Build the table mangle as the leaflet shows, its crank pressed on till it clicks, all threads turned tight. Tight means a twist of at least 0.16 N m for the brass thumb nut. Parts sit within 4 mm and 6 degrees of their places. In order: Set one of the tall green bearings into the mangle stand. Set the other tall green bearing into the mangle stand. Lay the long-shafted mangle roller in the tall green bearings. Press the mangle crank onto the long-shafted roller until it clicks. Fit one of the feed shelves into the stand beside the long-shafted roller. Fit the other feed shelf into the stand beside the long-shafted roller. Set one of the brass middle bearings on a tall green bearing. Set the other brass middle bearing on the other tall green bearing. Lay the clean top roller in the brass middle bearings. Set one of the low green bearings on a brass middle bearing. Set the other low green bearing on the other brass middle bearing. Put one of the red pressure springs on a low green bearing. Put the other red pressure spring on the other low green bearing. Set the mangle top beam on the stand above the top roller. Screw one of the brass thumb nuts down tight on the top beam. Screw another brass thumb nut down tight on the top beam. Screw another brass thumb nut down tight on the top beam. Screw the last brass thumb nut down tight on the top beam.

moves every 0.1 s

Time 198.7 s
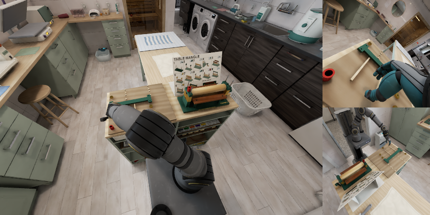C552 R435644346500600500484500599040t512513604i518566605m503566606e492553276 E487552

R442524467500518500500
R450521471500515500500
R464515479500511500500
R480508488
R492503495
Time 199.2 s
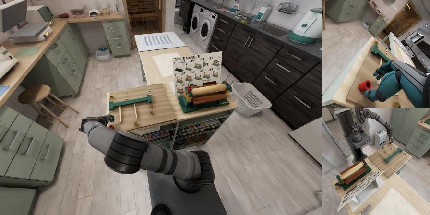C552 R417651335501600500503500600040t512513604i518566605m503566606e477568271 E487552

hold
hold
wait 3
R502499501500501500500
R502499502
hold
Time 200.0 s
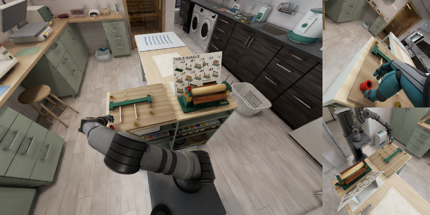C552 R416651335500600500503500600040t512513604i518566605m503566606e477568270 E487552

hold
hold
R501506500t500503500i500496500m501496500
R501513500499500501500t500505500i500495500m501494500
R501517500i500495500
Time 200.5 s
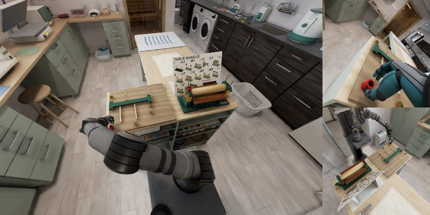C552 R417654335500600500504500600033t513516604i518562605m504562606e476569271 E487552

R501515501t500504500i500495500m500494500
R501509501t500504500i500495500m500494500
Rt500504500i500495500m500494500
Rt500504500i500494500m500494500
Rt500504500i500494500m500494500
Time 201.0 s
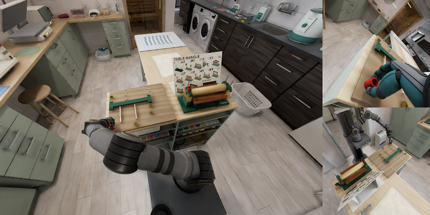C552 R417658335500600499504501600021t513521604i518555606m504554606e475571271 E487552

Rt500504500i500494500m500494500
Rt500499500i500499500
Rt500505499i500496499m500498499
Rt501512497i500494498m500498498
hold
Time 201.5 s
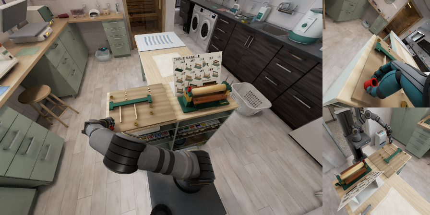C552 R417658335499600499504501600017t513521605i518552606m504551606e475571271 E487552

Rt501512497i499493498m500496498
hold
R501498501i499492497
R505486502
R512474505t501512497
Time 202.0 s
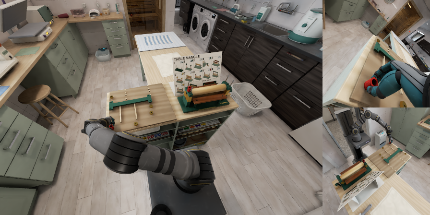C552 R417655336499600500504500600016t513523604i517552605m504551605e476570271 E487552

R529469511500503500500
R546471518500506500500i500492498
R558474523500507500500t501513497i500491498
R562475524500507500500t501514496i500490497m500495498
R563476524500507499500t501515496
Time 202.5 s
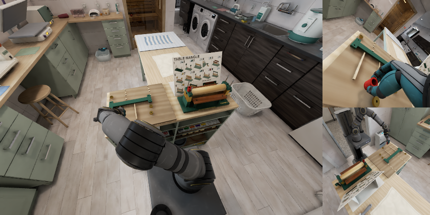C552 R439642344499600500512500599016t513523604i518552606m503551605e487557271 E487552

R562476524500508499500
R562476525500508499500
R562476525500508500500
R562476524500507500500
R562477524500507500500
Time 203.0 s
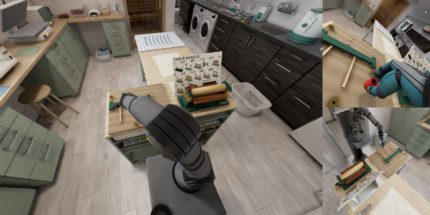C552 R467631355499600500524500597016t513523604i519552606m503550605e503547273 E487552

R562477524500507499500
R562477524500508499500
R562476524500508499500
R562476524500508500500
R561476524500507500500
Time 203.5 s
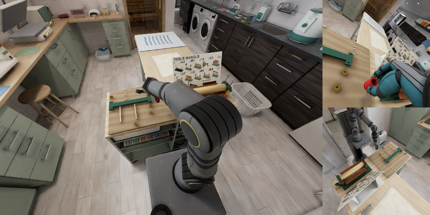C552 R496621366499600500535500594016t513523604i519552606m503550605e520542276 E487552

R561476524500507500500
R561476524500507500500
R562476524500507500500
R562476524500507499500
R561476525500508499500
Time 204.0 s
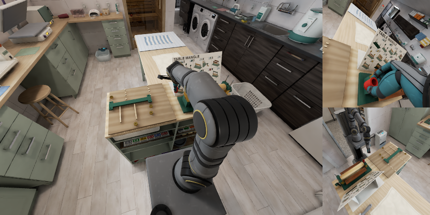C552 R524610376499600500546501589016t513523604i519552606m503550605e526542277 E487552

R561476525500508499500
R561476525500507500500
R562477524500507500500
R562478524500507500500
R563480522500509499500
